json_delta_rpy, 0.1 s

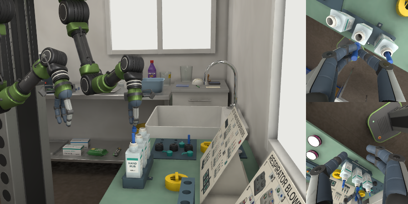R 391 -195 283, 0 0 -100, -91 42 0, 41, tips 0 -30 145, 12 29 147, -12 28 146. L 538 44 237, -18 21 -96, 64 -72 -27, 1, tips 0 10 145, 12 -8 147, -12 -8 146. Base. Camera 1266 -1051 592, -49 85 -20, 87 50 -2

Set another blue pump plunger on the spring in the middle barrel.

{"left": {"position": {"x": 2.4, "y": 3.4, "z": -1.3}, "rotation": {"roll": 0.3, "pitch": 0.1, "yaw": 0.0}, "grip": 0.00}}
